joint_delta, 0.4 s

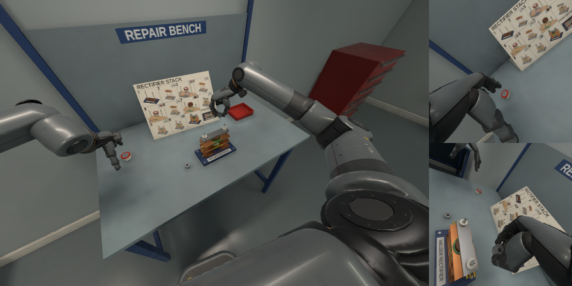R joints 50 61 -35 91 89 -69 -22, 651 -237 194, 0 1 -100, 60 80 1, 19, tips 17 26 123, 25 63 125, 6 61 125, -14 43 57. L joints 74 82 -72 112 -116 61 -119, 560 205 176, 1 -1 -100, -100 -10 -1, 96, tips 17 13 122, 29 -106 123, 6 -107 125, -18 -107 121. Torso joints 690. Base. Head -19 47. Camera 125 -27 594, 64 -23 -73, -33 -94 0

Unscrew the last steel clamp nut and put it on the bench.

R535477492346445528536485t501515496i500493498m500492497r500499500 L500501500501500500500500 B500500500
